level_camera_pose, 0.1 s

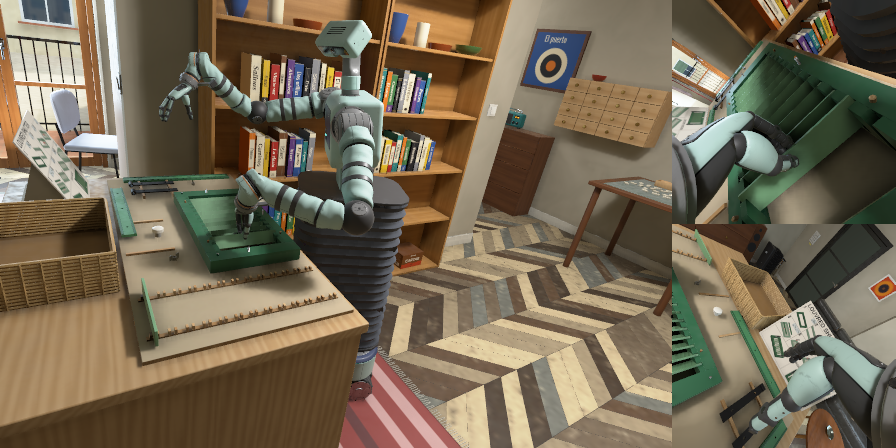R -508 299 1406, 0 100 0, -61 0 -79, 81, tips 13 -10 103, 18 89 104, 3 90 105. L -203 550 1080, 6 100 -8, 53 -10 -84, 2, tips 13 -32 105, 21 -47 106, 6 -47 106. Base. Camera 600, 5 40 91, 99 -13 0
R373575601500600500439500421081t500500500i500500500m500500500 L449638520506600492553490416002t500500500i500500500m500500500 B500500500

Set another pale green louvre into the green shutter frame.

L449638520505600494553493416000t501486495i498507498m499508495
